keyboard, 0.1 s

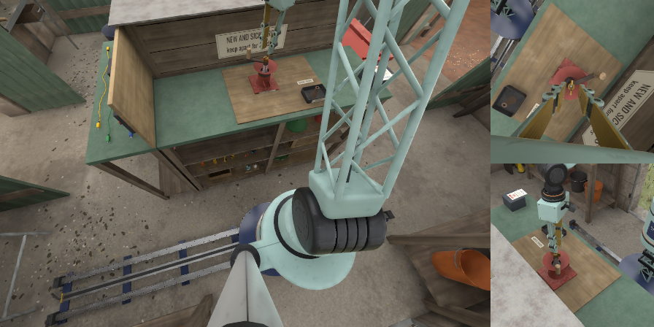R 108 478 838, -8 100 3, -68 -8 73, 35. Camera 703, 0 91 41, 100 0 0

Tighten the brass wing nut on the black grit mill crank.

> d1 r11 s9 i2 j4 z26
